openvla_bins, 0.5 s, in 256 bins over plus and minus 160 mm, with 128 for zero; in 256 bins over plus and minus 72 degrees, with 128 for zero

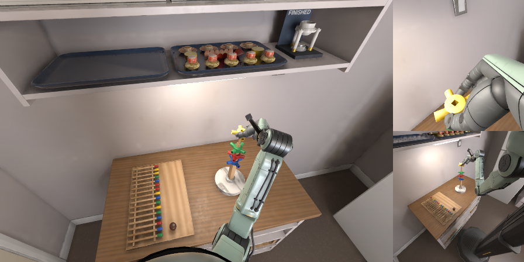R 205 3 763, -47 18 86, 73 -46 50, 22, tips 21 27 149, 20 82 150, 8 54 76, -14 51 67. Base. Head -11 43. Camera 948, 0 -73 -68

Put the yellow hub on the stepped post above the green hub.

127 134 134 127 129 127 14 128 128 128 128 128 128 128 128 128 128 128 128 128 128 128 128 128
